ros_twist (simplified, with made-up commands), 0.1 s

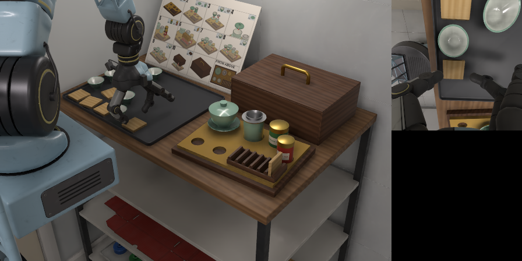R 528 333 43, 0 0 -100, 100 7 0, 57, tips 0 -42 166, 30 125 157, 0 39 167, -30 125 157. Base. Camera -198 -745 838, 56 62 -56, 73 -68 -3

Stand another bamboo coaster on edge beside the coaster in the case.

twist: {linear: {x: 0.007, y: 0.004, z: -0.002}, angular: {x: 0.00, y: 0.00, z: 0.00}}
gripper: {position: 0.058}
thumb: {thumb_x: 0.000, thumb_y: 0.000, thumb_z: 0.000}
index: {index_x: 0.000, index_y: 0.000, index_z: 0.000}
middle: {middle_x: 0.000, middle_y: 0.000, middle_z: 0.000}
ring: {ring_x: 0.000, ring_y: 0.000, ring_z: 0.000}
cmd_vel: {linear: {x: 0.000, y: 0.000}, angular: {z: 0.00}}
